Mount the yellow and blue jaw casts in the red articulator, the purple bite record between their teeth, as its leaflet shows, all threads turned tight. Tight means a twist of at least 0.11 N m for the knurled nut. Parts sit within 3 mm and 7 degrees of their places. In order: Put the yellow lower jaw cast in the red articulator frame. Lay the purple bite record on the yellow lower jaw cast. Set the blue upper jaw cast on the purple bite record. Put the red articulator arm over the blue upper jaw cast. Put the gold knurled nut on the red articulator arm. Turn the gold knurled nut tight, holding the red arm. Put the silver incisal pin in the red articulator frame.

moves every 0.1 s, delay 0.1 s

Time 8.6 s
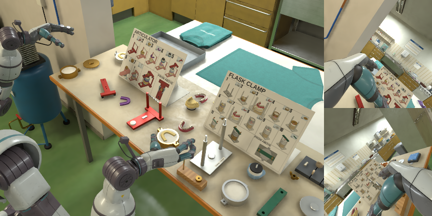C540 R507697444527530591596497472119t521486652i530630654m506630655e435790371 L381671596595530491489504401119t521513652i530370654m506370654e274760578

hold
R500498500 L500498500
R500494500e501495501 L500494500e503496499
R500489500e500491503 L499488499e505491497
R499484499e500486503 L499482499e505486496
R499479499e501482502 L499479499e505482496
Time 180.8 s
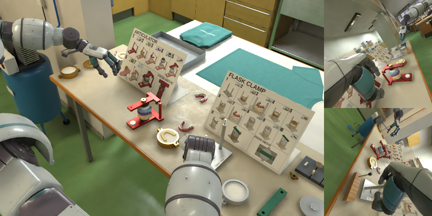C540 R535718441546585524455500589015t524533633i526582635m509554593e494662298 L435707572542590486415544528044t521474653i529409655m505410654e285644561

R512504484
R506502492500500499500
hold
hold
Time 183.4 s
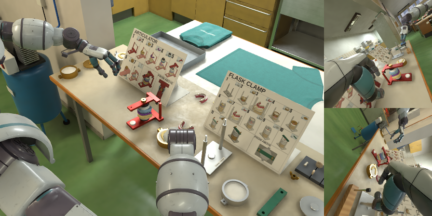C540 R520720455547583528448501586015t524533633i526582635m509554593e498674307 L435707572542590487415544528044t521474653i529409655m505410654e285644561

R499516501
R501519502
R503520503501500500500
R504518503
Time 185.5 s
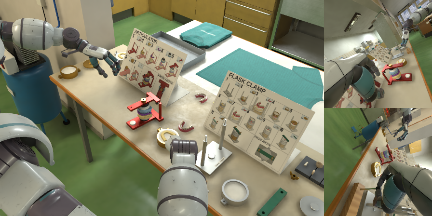C540 R522732457547583530448499585002t524540634i527571636m509554593e497679309 L435707572542590487415544528044t521474653i529409655m505410654e285645561

Rt501506496i501495496
Rm500500496
Rt500507498i501493498m500500496
Rm500500496
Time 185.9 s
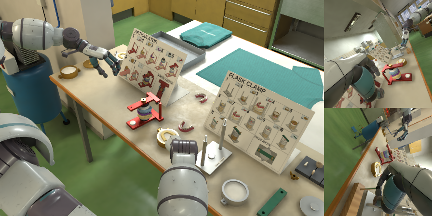C540 R522732457547583530448499585001t525541632i527571635m509555589e497679309 L435708572542590487415544528044t521474653i529409655m505410654e285645561

Rm500500496
Ri501494497m500500496
hold
Rm500500496
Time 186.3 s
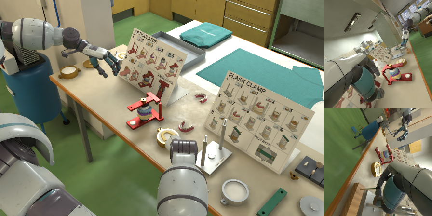C540 R522732457547583530448499585001t524541633i527570635m509555584e497679309 L435707572542590487415544528044t521474653i529409655m505410654e285645561

hold
R500498499
R500495499m500501498
R500490500
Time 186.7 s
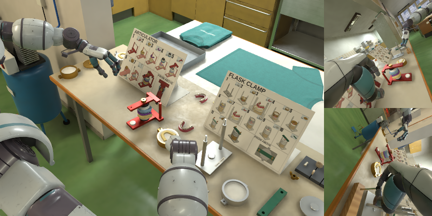C540 R522732457547583530448499585001t524541633i527570635m509555580e497679309 L435708572542590487415544528044t521474653i529409655m505410654e285645561

R500485501
R499481502
R497479503
R492479509
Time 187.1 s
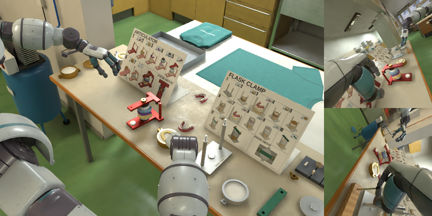C540 R522726457547583530448499585001t524541633i527570635m509556579e498678309 L435707572542590487415544528044t521474653i529409655m505410654e285645561

R487478516500501500500
R481478525499502500500
R477478531499502500500
R473479536500502500500
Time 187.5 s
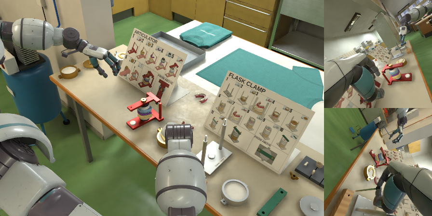C540 R518717463548583529449500586001t524541633i527570635m509556578e500681315 L435707572542590487415544528044t521474653i529409655m505410654e285644561

R472480537500503500500
R470480537500503500500e511520550
R470480537500503500500e511517553
R469480539e509516556
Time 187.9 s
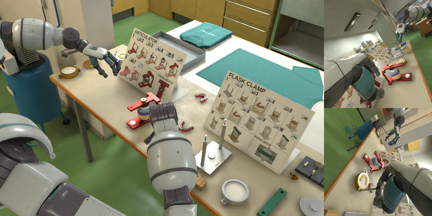C540 R506709478548584527452500588001t523541633i527570635m509556579e505691333 L435708572542590487415544528044t521474653i529409655m505410654e285644561

R468483539500502500500e507516559
R469482540500502500500
R469484539500503500500
R469485539
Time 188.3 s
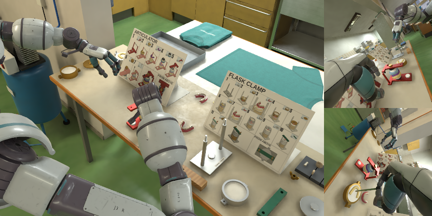C540 R494702493549584525455500589001t523541633i527570635m509556578e508696357 L435707572542590487415544528044t521474653i529409655m505410654e285644561

R469486539500502500500
R469490539500502500500
R469491539500503500500
R469496539
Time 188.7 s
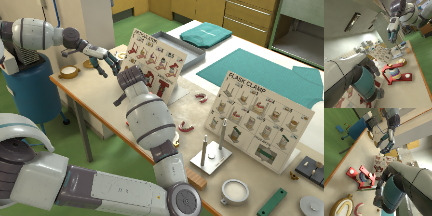C540 R481696510549584523458500591001t523541633i527570635m509556578e508699382 L435707572542590487415544528044t521474653i529409655m505410654e285644561

R469498539500502499500
R472503534500502500500t502506497
R476504529
R484505520501501500500
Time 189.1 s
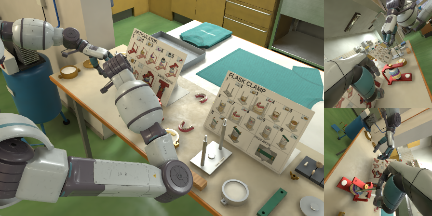C540 R469696525550584521461501592001t524541633i527570635m509556578e503700404 L435708572542590486415544528044t521474653i529409655m505410654e285644561

R489504513
R495502506
hold
hold
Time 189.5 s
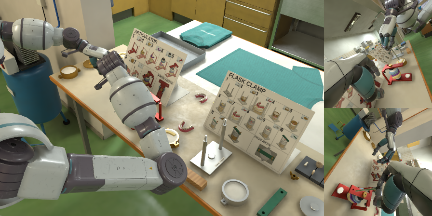C540 R464697532550584521462500592001t524541633i527570635m509556578e499701411 L435707572542590487415544528044t521474653i529409655m505410654e285644561

hold
hold
R501504500503500501500
R502508500505500502500
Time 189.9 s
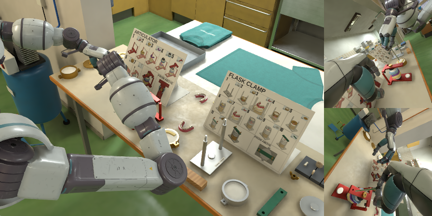C540 R464697532550584521462499592001t524541633i527570635m509556578e499701411 L435707572542590487415544528044t521474653i529409655m505410654e285644561

R503511500505500502500
R503508501503500502500
R501505501502500501500
hold
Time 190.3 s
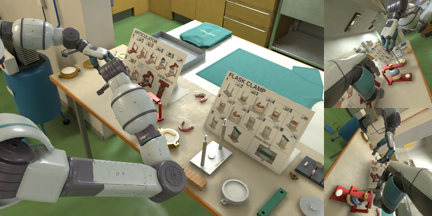C540 R465701532548584526462493592001t524541633i527570635m509556578e499706406 L435707572542590487415544528044t521474653i529409655m505410654e285644561

hold
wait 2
R500501500
R499503500
R498504500
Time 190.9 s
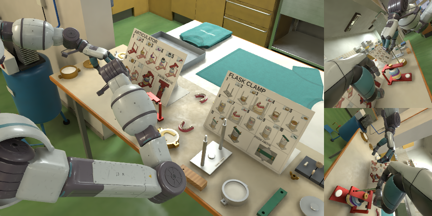C540 R465701532548584527462493592001t524541633i527570635m509556578e498706405 L435707572542590487415544528044t521474653i529409655m505410654e285644561

R498503500
hold
hold
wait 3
R500501500499500499500
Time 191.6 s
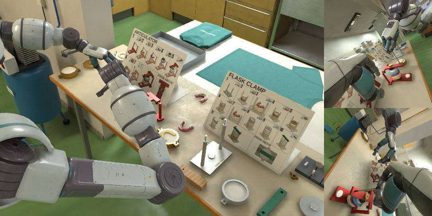C540 R464703532548584527462493592001t524541633i527570635m509556578e498707405 L435707572542590487415544528044t521474653i529409655m505410654e285644561

R500503500
R500504500499500499500
R500505500
R500505500
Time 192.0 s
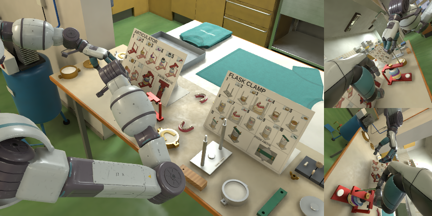C540 R465704532549583526462494592001t524541633i527570635m509556578e498707405 L435708572542590487415544528044t521474653i529409655m505410654e285644561

R500506500
R500506500
R500505500
R500503500
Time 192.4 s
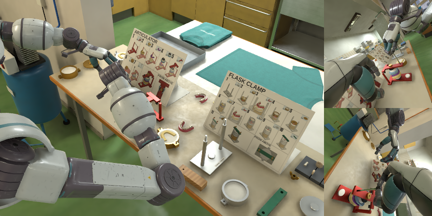C540 R465706532549583525462494592001t524541633i527570635m509556578e498708405 L435707572542590487415544528044t521474653i529409655m505410654e285644561

hold
hold
R500503500
R500507500
R500514500
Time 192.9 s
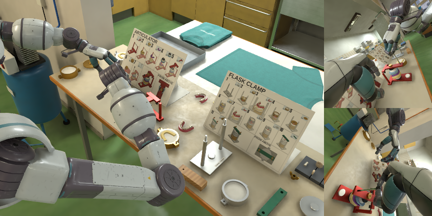C540 R465707532549583526462494592001t524541633i527570635m509556578e497708404 L435707572542590487415544528044t521474653i529409655m505410654e285644561

R500519500
R500524500
R500527500
R501528500
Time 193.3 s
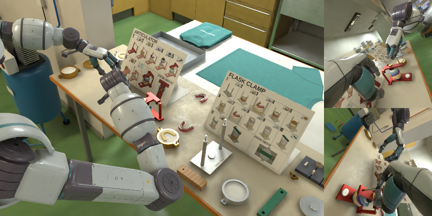C540 R465714532549583525462494592001t524541633i527570635m509556578e496712402 L435708572542590487415544528044t521474653i529409655m505410654e285644561

R500527500e496509489
R500521501501500500500
R500516500
R500512500
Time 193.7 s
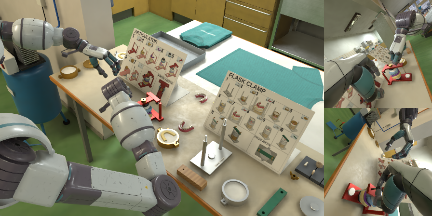C540 R465724532549583526462494592001t524541632i527570635m509556578e494716398 L435707572542590487415544528044t521474653i529409655m505410654e285644561

R501506501
R500502501
hold
hold
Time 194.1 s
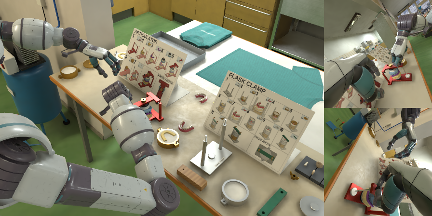C540 R465727532549583526462494592001t524541632i527570635m509556578e493717397 L435707572542590487415544528044t521474653i529409655m505410654e285644561

hold
Rt501505499i501495497
Rt500502500i500498499
Rt500499500i500501500
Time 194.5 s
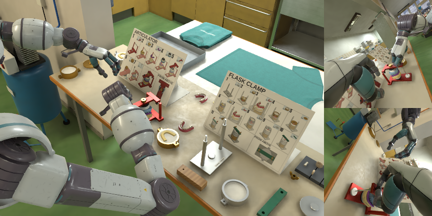C540 R465727532549583526462494592001t524541633i527570635m509556578e493717397 L435707572542590487415544528044t521474653i529409655m505410654e285644561

hold
Rt500499500i500501500
Ri500501500
Rt500497500i499503500
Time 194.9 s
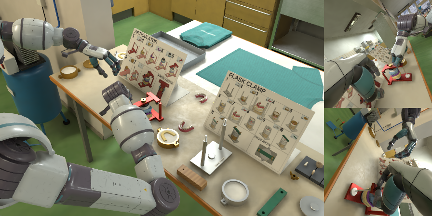C540 R465727532549583526462494592004t524539633i527571635m509556578e493717397 L435707572542590487415544528044t521474653i529409655m505410654e285644561

Rt501493500i499509500m500499504
Rt501491502i499509500m500500507
Rt500496500m500500507
Rt500501500m500500508
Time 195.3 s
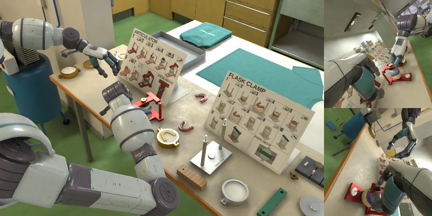C540 R465727532549583526462494592016t525532634i526580635m509555584e493717397 L435707572542590487415544528044t521474653i529409655m505410654e285644561

Ri500501500m500500507
Rt500502500m500499506
hold
hold
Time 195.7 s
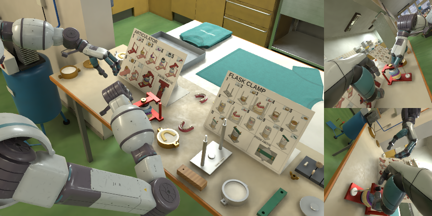C540 R465727532549583526462494592014t524534633i526581635m509554592e493717397 L435707572542590487415544528044t521474653i529409655m505410654e285644561

R499498499
R498494499
R497488497500500501500
R496483495500500502500
R500478492501502504500
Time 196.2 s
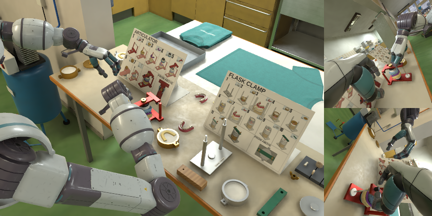C540 R464725532549583526462493592013t524534633i526582635m509554593e493717397 L435707572542590487415544528044t521474653i529409655m505410654e285644561

R505474488503505507500t500498500i500502500
R513474483505507511500t500495500i499506500
R519479478506509514500t500492500i499509500
R525485475508510515500t499490503i498510503
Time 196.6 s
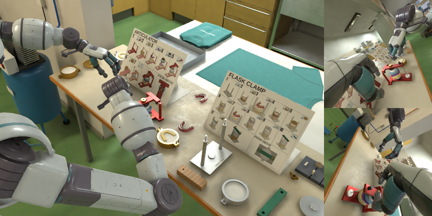C540 R465715527542587527468486594016t524532633i526584635m509554593e495715394 L435708572542590486415544528044t521474653i529409655m505410654e285644561

R528492473509510515500t496489509i497510509
R528498473509510515500t498492509i498508509
R527502473509510513500
R523505477508508511500t498499502
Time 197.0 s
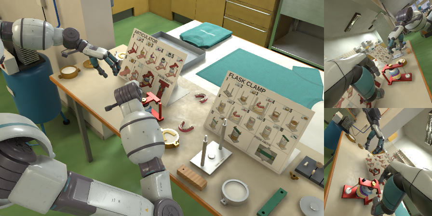C540 R475711517527590533486470594036t522520641i523597643m509554593e495719377 L435707572542590486415544528044t521474653i529409655m505410654e285644561

R518505481507506508500
R513504488505504505500t500499500
R508503492503503503500t502499500
hold
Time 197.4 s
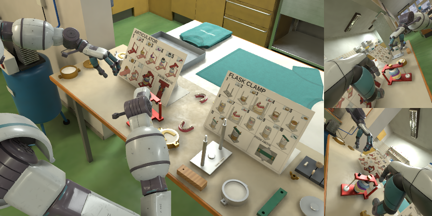C540 R483713509519590540499460592038t520518643i523599645m509554593e492722362 L435707572542590487415544528044t521474653i529409655m505410654e285644561

R501501499
hold
hold
hold
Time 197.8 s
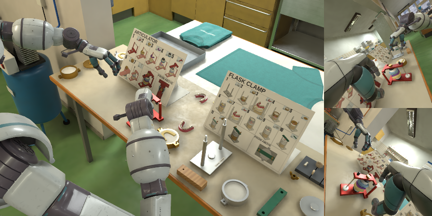C540 R483713508519590540500459591038t522518643i523599645m509554593e491723360 L435707572542590487415544528044t521474653i529409655m505410654e285644561

hold
hold
hold
hold
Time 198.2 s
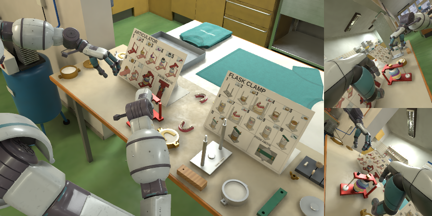C540 R483713508519590540500459591038t522518643i523599645m509554593e491723360 L435707572542590487415544528044t521474653i529409655m505410654e285644561

hold
